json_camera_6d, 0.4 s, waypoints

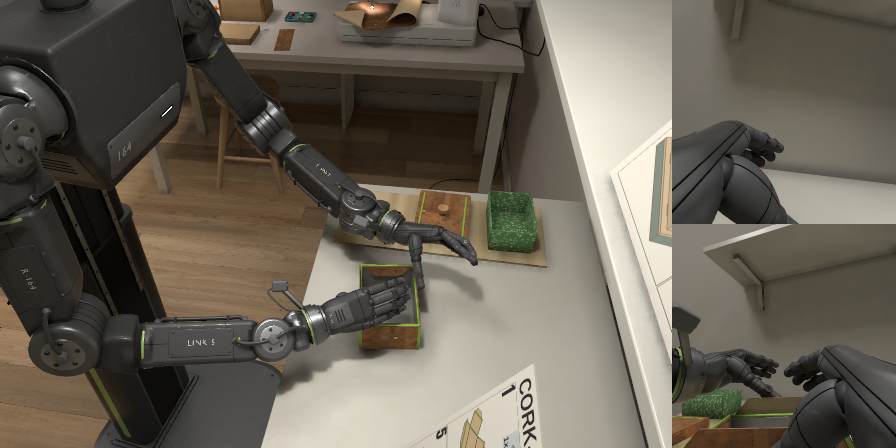R 71 114 952, 60 -18 78, 73 -28 -62, 81, tips 13 -11 103, 18 89 104, 3 89 105, -11 90 102, -23 88 86. L 189 82 957, 39 87 -31, -88 45 17, 81, tips 13 9 104, 18 -89 104, 3 -89 105, -10 -90 102, -23 -85 87. Base. Camera 1602, -3 -75 -66
{"right": {"position": [0.071, 0.114, 0.952], "rotation": [-0.326, -0.945, 0.037, 0.733, -0.278, -0.621], "gripper": 0.081, "thumb": [0.013, -0.011, 0.103], "index": [0.018, 0.089, 0.104], "middle": [0.003, 0.089, 0.105], "ring": [-0.011, 0.090, 0.102], "little": [-0.023, 0.088, 0.086]}, "left": {"position": [0.189, 0.082, 0.957], "rotation": [-0.291, -0.208, -0.934, -0.875, 0.452, 0.171], "gripper": 0.081, "thumb": [0.013, 0.009, 0.104], "index": [0.018, -0.089, 0.104], "middle": [0.003, -0.089, 0.105], "ring": [-0.010, -0.090, 0.102], "little": [-0.023, -0.085, 0.087]}, "base": [0.000, 0.000, 0.000]}

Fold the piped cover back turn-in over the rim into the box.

{"right": {"position": [0.069, 0.114, 0.952], "rotation": [-0.334, -0.942, 0.037, 0.736, -0.285, -0.614], "gripper": 0.081, "thumb": [0.012, -0.010, 0.104], "index": [0.018, 0.089, 0.105], "middle": [0.003, 0.090, 0.105], "ring": [-0.011, 0.090, 0.102], "little": [-0.023, 0.088, 0.086]}, "left": {"position": [0.172, 0.098, 0.978], "rotation": [-0.176, -0.238, -0.955, -0.895, 0.442, 0.055], "gripper": 0.081, "thumb": [0.012, 0.012, 0.103], "index": [0.018, -0.089, 0.104], "middle": [0.003, -0.089, 0.105], "ring": [-0.010, -0.090, 0.102], "little": [-0.023, -0.087, 0.086]}, "base": [0.000, 0.000, 0.000]}
